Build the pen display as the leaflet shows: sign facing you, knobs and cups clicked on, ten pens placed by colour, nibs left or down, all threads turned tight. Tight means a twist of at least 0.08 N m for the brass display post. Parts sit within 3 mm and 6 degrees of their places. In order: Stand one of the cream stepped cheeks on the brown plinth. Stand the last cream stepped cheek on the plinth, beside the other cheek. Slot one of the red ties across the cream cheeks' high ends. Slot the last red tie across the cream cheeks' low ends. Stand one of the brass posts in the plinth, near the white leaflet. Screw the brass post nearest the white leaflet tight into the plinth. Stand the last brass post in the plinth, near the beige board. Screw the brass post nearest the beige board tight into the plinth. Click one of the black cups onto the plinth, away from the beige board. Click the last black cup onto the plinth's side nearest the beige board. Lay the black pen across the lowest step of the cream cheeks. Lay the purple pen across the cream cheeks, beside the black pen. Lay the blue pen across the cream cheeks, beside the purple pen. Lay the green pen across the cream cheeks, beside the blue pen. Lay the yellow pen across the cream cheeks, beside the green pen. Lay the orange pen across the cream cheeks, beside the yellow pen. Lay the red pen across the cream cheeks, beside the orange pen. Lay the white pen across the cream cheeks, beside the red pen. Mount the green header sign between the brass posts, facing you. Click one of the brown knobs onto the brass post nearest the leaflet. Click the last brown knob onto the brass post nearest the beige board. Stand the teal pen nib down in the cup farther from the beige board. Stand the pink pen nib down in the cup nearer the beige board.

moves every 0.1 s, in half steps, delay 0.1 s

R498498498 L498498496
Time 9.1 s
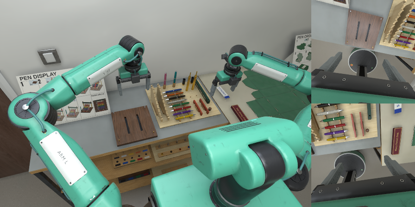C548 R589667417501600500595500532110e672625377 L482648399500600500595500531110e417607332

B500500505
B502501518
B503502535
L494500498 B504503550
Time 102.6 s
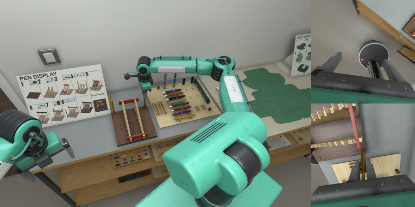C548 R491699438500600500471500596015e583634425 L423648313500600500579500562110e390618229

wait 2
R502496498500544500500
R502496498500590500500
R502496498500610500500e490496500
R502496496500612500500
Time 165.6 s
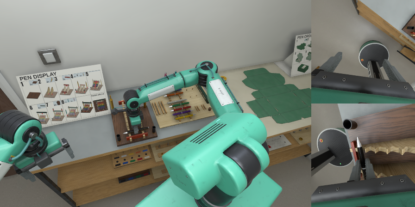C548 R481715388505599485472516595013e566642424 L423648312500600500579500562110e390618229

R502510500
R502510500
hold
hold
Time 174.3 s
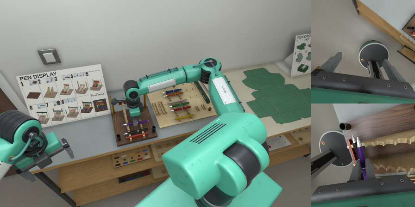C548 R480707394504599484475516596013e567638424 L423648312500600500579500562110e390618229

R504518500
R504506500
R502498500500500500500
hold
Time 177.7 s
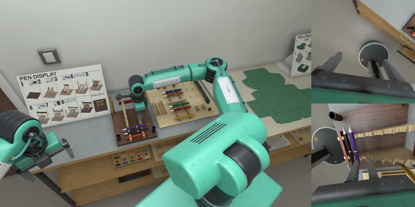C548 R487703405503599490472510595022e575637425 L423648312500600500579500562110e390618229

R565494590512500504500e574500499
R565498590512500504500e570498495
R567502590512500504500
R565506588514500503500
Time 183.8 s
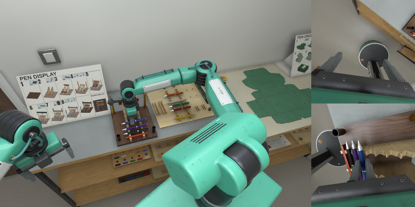C548 R475709398505599485472516595013e564640423 L423648312500600500579500562110e390618229

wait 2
R504498500
hold
R504498500
hold
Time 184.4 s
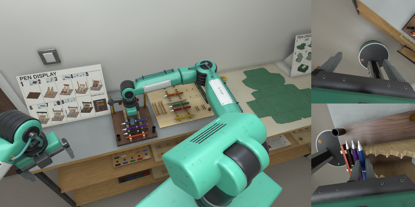C548 R475709398505599485472516595013e564640423 L423648312500600500579500562110e390618229

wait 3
R502500500
hold
R502502500
R502504498
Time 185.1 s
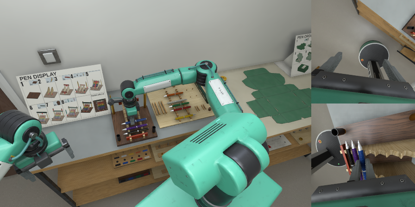C548 R476710399505599485472516595013e564640423 L423648312500600500579500562110e390618229

R502508498
R502510500
R502510500
R502506500
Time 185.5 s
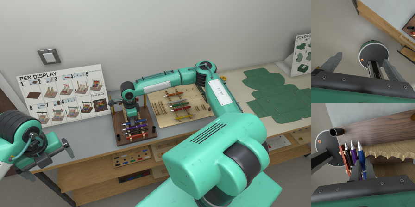C548 R475712399505599485472516595013e564641423 L423648312500600500579500562110e390618229

hold
hold
R504500500500500500510
R504500500500500500505
hold
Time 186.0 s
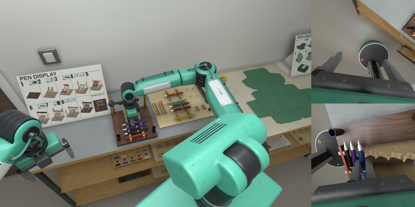C548 R475712398505599485472516595013e564642423 L423648312500600500579500562110e390618229

hold
R502494498
R502474498e496482498
R506454502
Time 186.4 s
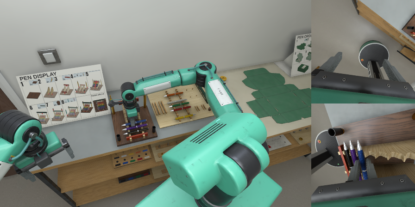C548 R476712399505599485472516595018e564642423 L423648312500600500579500562110e390618229

R531448519502500502500
R559458538504500502504
R584474551504500502500
R590488555504500502500e590492505
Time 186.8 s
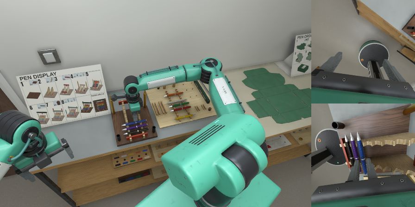C548 R479704401504599486472514595018e571637424 L423648312500600500579500562110e390619229

R592500557506500502500e592498501
R592504557506500500500e592502497
R592510557506500500500e588506491
R590510557506500502500e586506487
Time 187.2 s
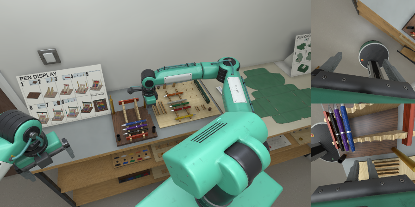C548 R498702413502599490471510595022e592636425 L423648312500600500579500562110e390618229

R592514557506500502500e587510483
R590512555506500500500
R592518555506500500500
R590520555506500502500
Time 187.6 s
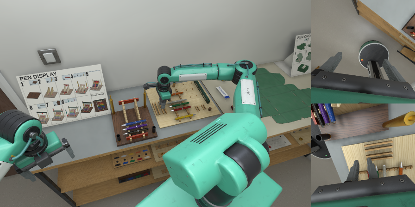C548 R516705425501600494471506596022e610638421 L423648313500600500579500562110e390618229

R588524555506500502500
R582528551506500500500e555510476
R572530543504500500500e545506478
R555530534504500500500
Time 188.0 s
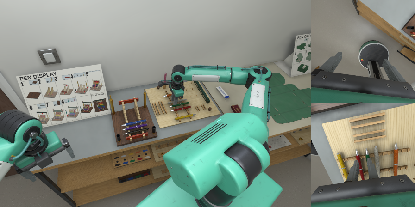C548 R537711438500600498471502596022e626641415 L423648313500600500579500562110e390618229

R535530521
R514526507502500500500
R504516500
hold
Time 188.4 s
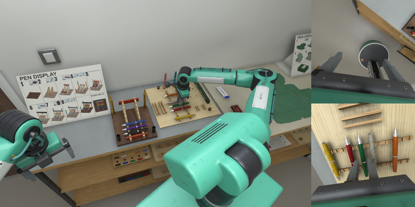C548 R544717444500600499471501596022e631643413 L423648313500600500579500562110e390618229

hold
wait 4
R498498498
hold
hold
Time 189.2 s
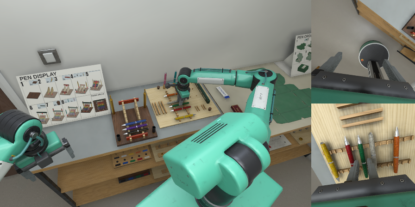C548 R545718444500600500471500596022e631643413 L423648313500600500579500562110e390618229

hold
R500510498
R500520498
R500524498
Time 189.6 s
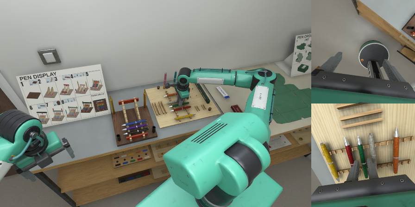C548 R544719444500600500471500596022e630643413 L423648313500600500579500562110e390618229

R502520498
R502514498
hold
R500502498
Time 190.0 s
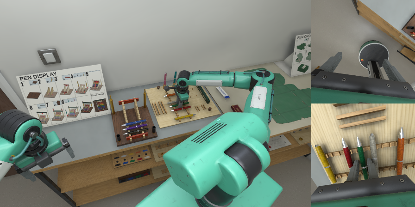C548 R544724443500600500471500596022e630645413 L423648313500600500579500562110e390618229

R500500498500500500487
hold
hold
hold
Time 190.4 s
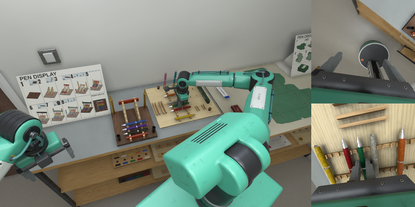C548 R544724443500600500471501596013e629645414 L423648313500600500579500562110e390618229

R500494498500500500496
R498476498500500500504
R492456492
R467444479498500500500
R441442464496500500500e455480522
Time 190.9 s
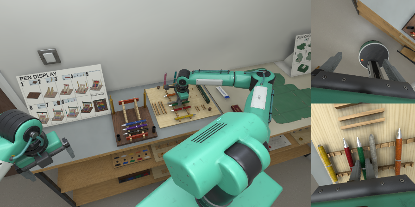C548 R543720443500600500471501596013e630644413 L423648313500600500579500562110e390618229

R422448455496500498500e439474528
R416454451496500498500
R414460449494500498500
R412462447494500498500
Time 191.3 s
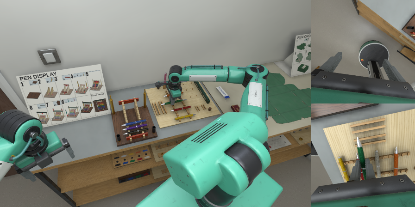C548 R529709435501600497471503596013e619640418 L423648313500600500579500562110e390618229

R412468447494500498500
R412472447494500498500e413482519
R410474447494500500500
R408474447494500500500
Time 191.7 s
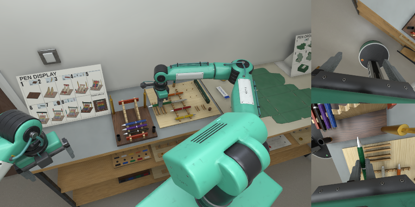C548 R511703424503600493471508596013e602637423 L423648313500600500579500562110e390618229

R410478447494500498500
R410486445494500498500e398490504
R412494447494500500500
R414500451494500500500
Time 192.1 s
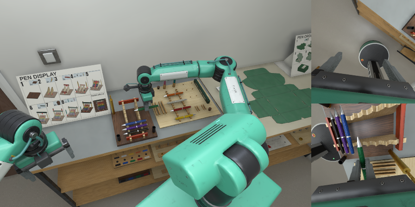C548 R494699414504599489472512595013e582634425 L423648312500600500579500562110e390618229

R432520461
R457534474498500500500
R481538487
R496530496
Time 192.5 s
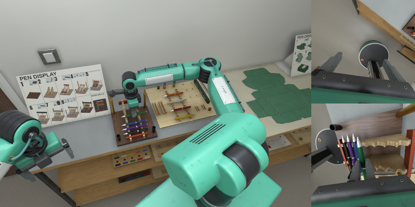C548 R477703405505599485472516595013e566637424 L423648312500600500579500562110e390618229

R504518500
hold
hold
hold
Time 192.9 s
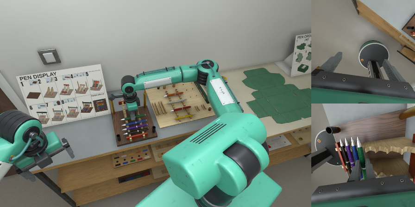C548 R476707404505599485472516595013e565639424 L423648312500600500579500562110e390618229

hold
hold
R504498500
hold
R504498500
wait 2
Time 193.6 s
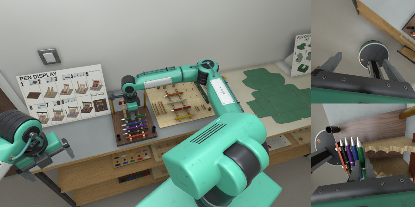C548 R476707404505599485472516595013e566639424 L423648312500600500579500562110e390618229

hold
R502500500
R500500500
R500502500
R502502500
R502506500
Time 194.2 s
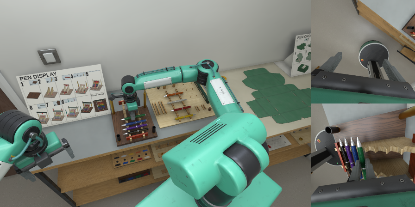C548 R476707404505599485472516595013e565640424 L423648312500600500579500562110e390618229

R502508500e498502500
R502510498e498502500
R502508498e498504500
Re496504498
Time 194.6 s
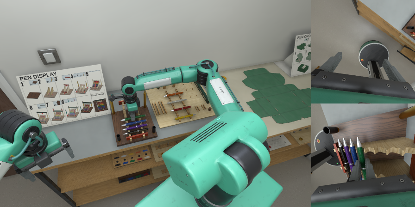C548 R476709404505599485472516595013e565640424 L423648312500600500579500562110e390617229

R502500500
hold
L502496500
hold
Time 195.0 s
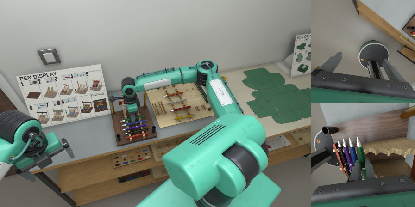C548 R476710404505599485472516595013e565640424 L423648312500600500579500562110e390619229

hold
hold
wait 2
R502498500500500500510
R502498500500500500505
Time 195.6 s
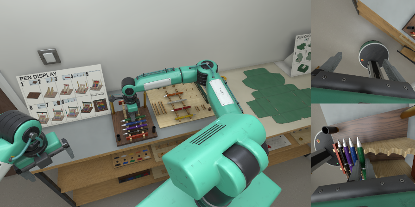C548 R476710404505599485472516595013e565640424 L423648312500600500579500562110e390619229

hold
hold
R502486498
R504464498
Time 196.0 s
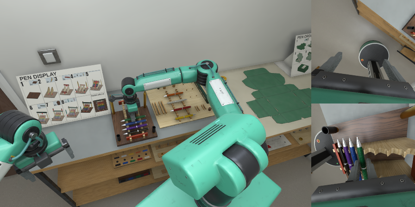C548 R476710404505599485472516595018e565640424 L423648312500600500579500562110e390619229

R516454501500516500500
R536460507502542500500
R554476510504562500504e566482506
R560488512504572502500e572484503
